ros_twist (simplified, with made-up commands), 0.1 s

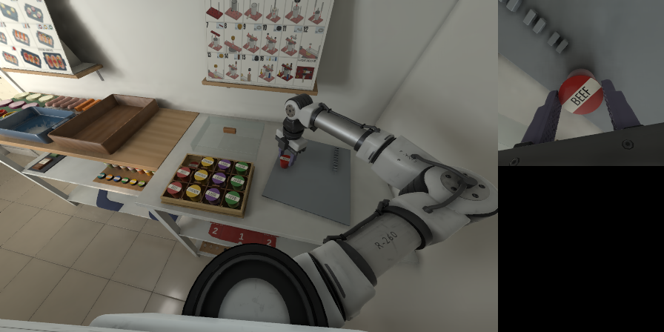R 714 -116 52, 0 0 -100, -79 -61 0, 48. Base. Camera 248 5 535, 65 4 -76, 6 -100 0

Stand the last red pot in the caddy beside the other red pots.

twist: {linear: {x: 0.000, y: 0.000, z: 0.000}, angular: {x: 0.00, y: 0.00, z: 0.00}}
gripper: {position: 0.046}
cmd_vel: {linear: {x: 0.000, y: 0.000}, angular: {z: 0.00}}
